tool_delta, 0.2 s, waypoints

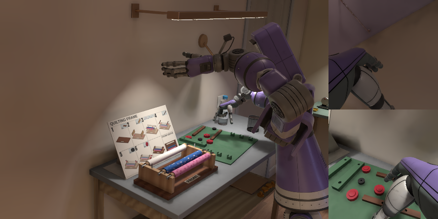R 375 684 1989, -21 88 -43, -90 0 44, 65, tips 15 -10 124, 15 97 126, 6 43 75, -10 40 66. L 49 216 1268, -75 0 66, 63 -28 73, 96, tips 15 12 123, 21 -106 124, 4 -106 125, -13 -107 122. Base. Camera 805, 1 30 95, 100 -4 0

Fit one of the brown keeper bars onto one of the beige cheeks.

R463524528499499501485t500513501i500494499m500500500r500500500 L500500501 B500500500
